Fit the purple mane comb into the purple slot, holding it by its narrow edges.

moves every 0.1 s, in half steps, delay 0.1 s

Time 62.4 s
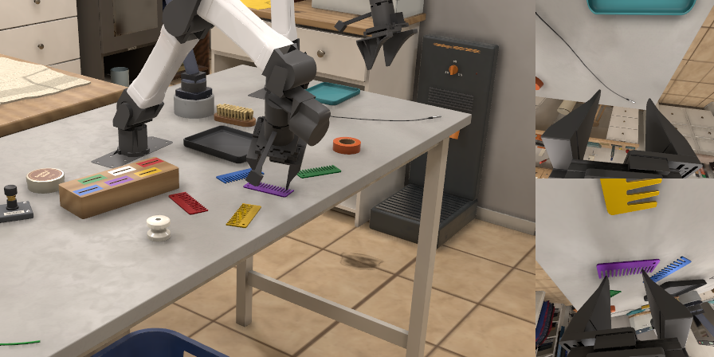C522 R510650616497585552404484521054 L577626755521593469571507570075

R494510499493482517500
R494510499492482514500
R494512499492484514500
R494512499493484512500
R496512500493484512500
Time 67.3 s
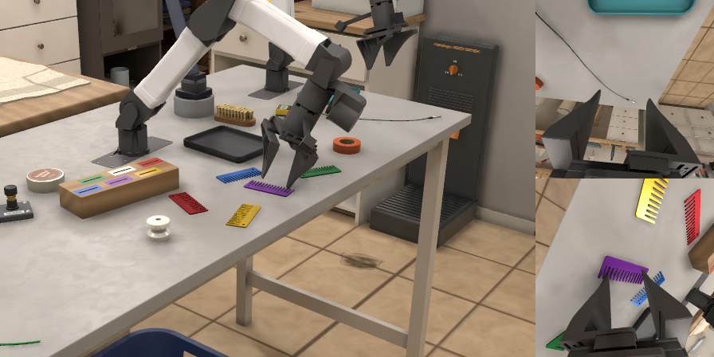C522 R510648614455589498412455486054 L577626755521593469571507570075

R510500507495504487500
R512506514502506490500
R508518517505506493500
R505530519507504499500
R505532519
R505534519
hold
R505534519506504501500
hold
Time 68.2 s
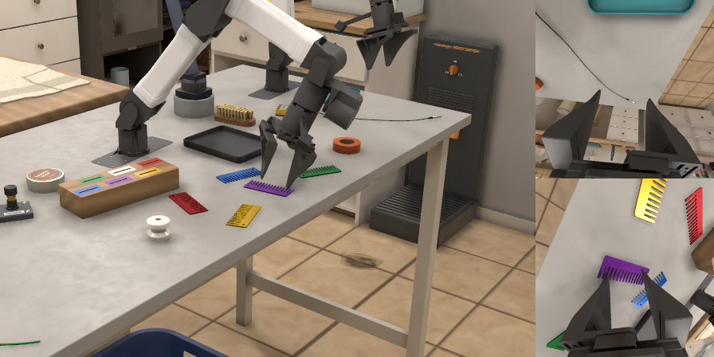C522 R510649615457590498411457488054 L577626755521593469571507570075

R505536519
R505538519508502501500
hold
R505540519
hold
R504540521510502502500
R507540520
R516536518508502497500
R527532514507502494500
R529532513
hold
R527534514
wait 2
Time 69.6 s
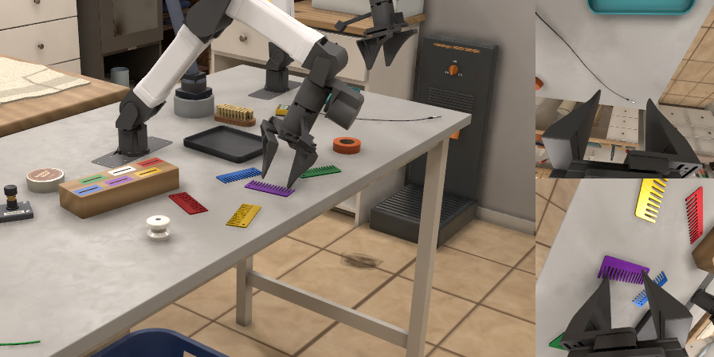C522 R510649615456590498411456489054 L577626755521593469571507570075

R522536516
hold
R522538516
hold
R522540516508502497500
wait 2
R523542517
hold
R523546517
R522552514510502498500
R522558514509500499500
R522566514510500502500
R520568515
hold
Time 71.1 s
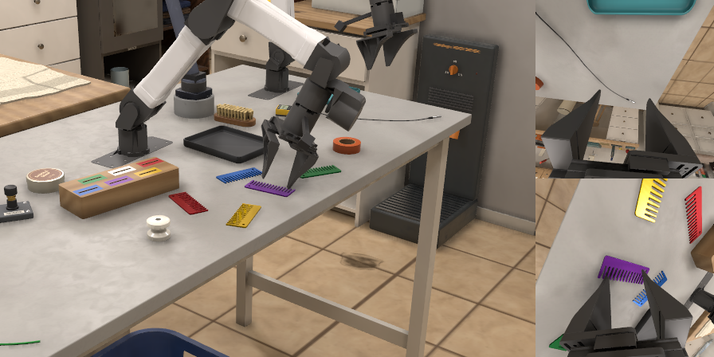C522 R511649615455589499411455489054 L577626755521593469571507570075

hold
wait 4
R514520513501506487507
R511478509492516477500
R522460501485534465500
R529448493480554456500
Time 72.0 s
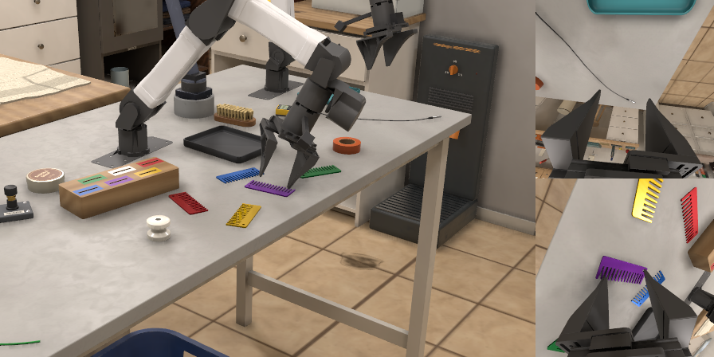C522 R510648615455589498411455491061 L577626755521593469571507570075

R522450494475572452500
R506460501475586452500
R498472504476594450500
R495480507478600449500
R504484506480602446500
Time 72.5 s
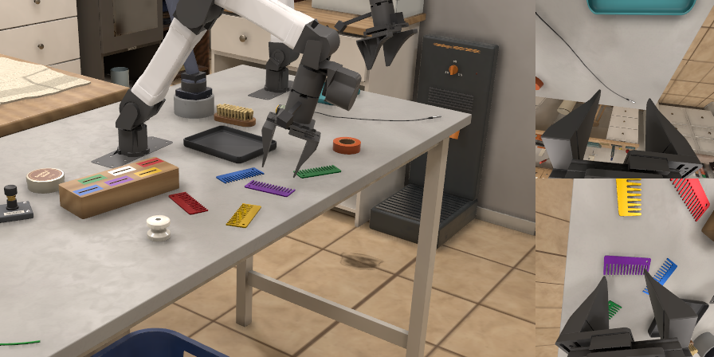C522 R510642614474597498408476530061 L577626755521593469571507570075

R514486504482602440500
R518486503486604437500
R518488503488604436500
R521490502493602436500
R523492503496602433500
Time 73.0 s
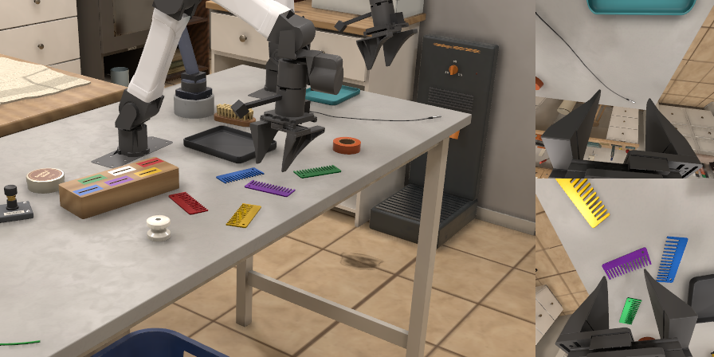C522 R508641615499600495434504575061 L577626755521593469571507570075

R523494503501600433500
R523494501504600430500
R526494500509598428500
R526496500513596425500
R527496498515592424500
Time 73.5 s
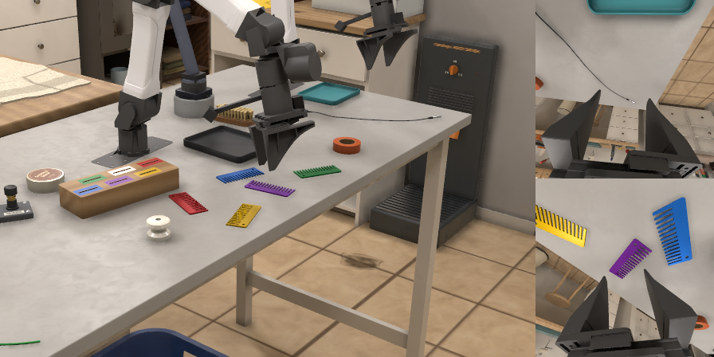C522 R507642616525596487485517597061 L577626755521593469571507570075

R529496497518588423500
R531492498519578425500
R534490497519568430500
R535486495516556437500
R533482495514544447500
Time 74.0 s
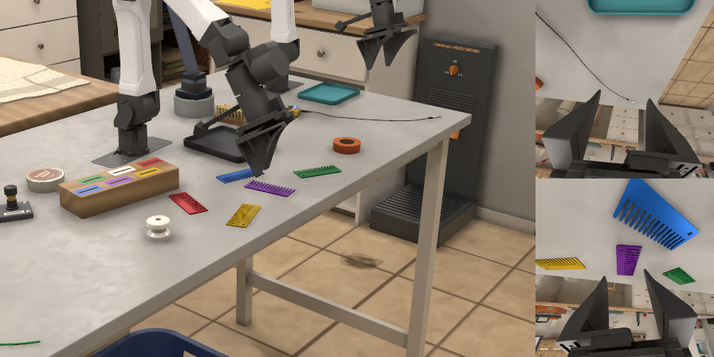C522 R506645617548585478535505594061 L577626755521593469571507570075

hold
hold
R521480496
hold
hold
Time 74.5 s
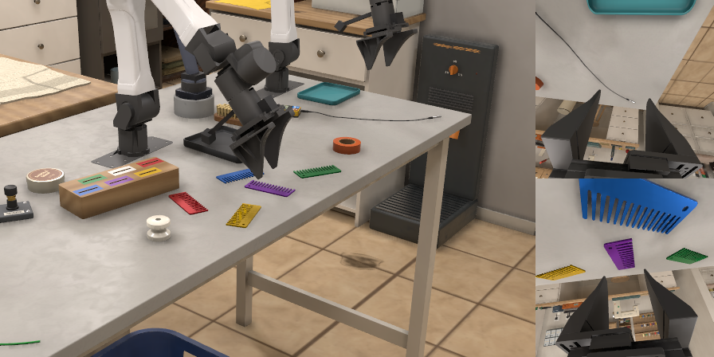C522 R509644616557578473548495588061 L577626755521593469571507570075

hold
hold
R499520502500504496494
R497544503497506501500
R494558504498506504500
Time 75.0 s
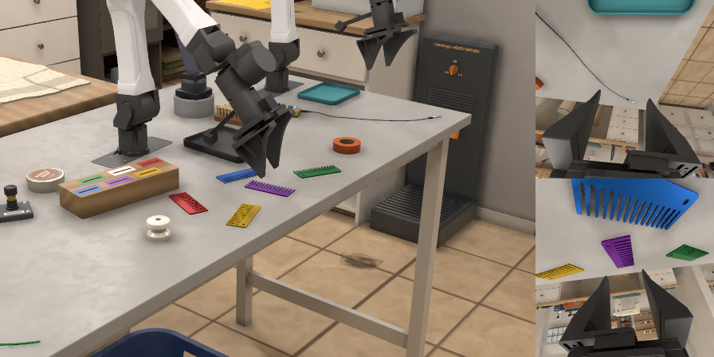C522 R509645616558577473549494587055 L577626755521593469571507570075

R496560505
R499552502
R503538499
hold
R504518495
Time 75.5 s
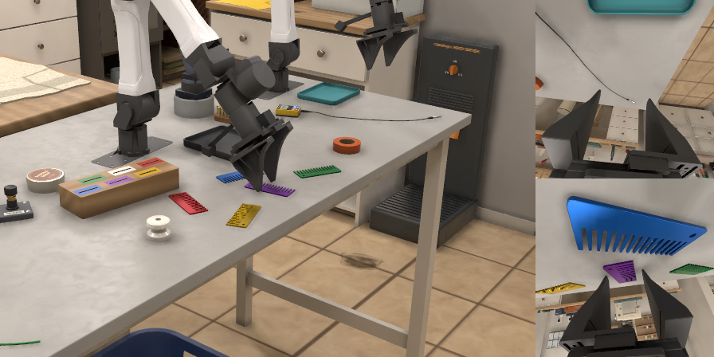C522 R508652617555579473550495587055 L577626755521593469571507570075

hold
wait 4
R504518495496504498494
hold
R503518497496502498494
R501518498
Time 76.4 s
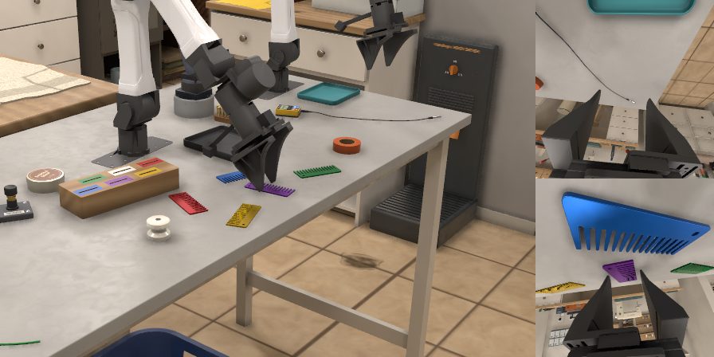C522 R509652617556578472550495587044 L577626755521593469571507570075

R499518497498504499494
hold
R496518498499504502494
hold
R496518500499504502494
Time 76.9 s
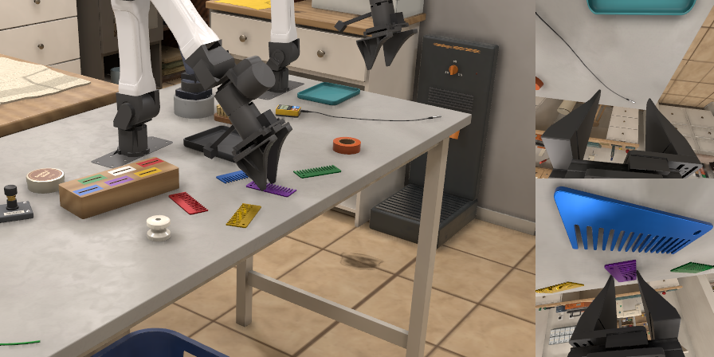C522 R509652616557577471550495587037 L577626755521593469571507570075

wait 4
R496478498503506497500
R495442496508510491500
R490422493519526486500
R484406491529544482500
R477404488538562477500
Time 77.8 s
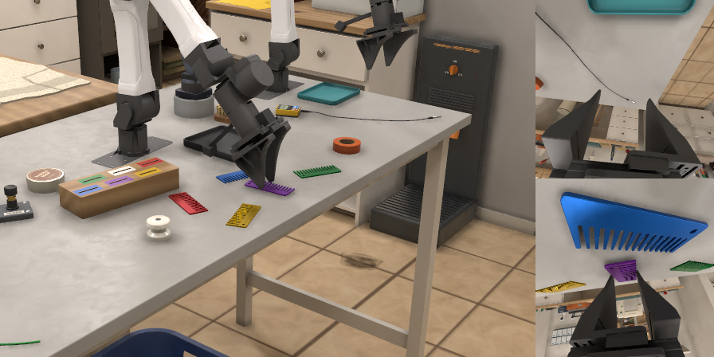C522 R507648616557577471554492584037 L577626755521593469571507570075

R464418493550574476500
R445432500558582477500
R436436503561586474500
R434434502560588471500
R429434502560588467500
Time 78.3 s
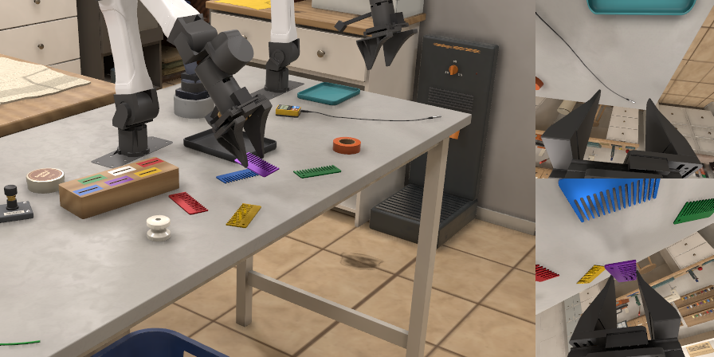C522 R499636611553577464581468549037 L577626755521593469571507570075

R421448505562590468500
R415462511564590469500
R412468512563588466500
R411470514562586463500
R412472512559586460500
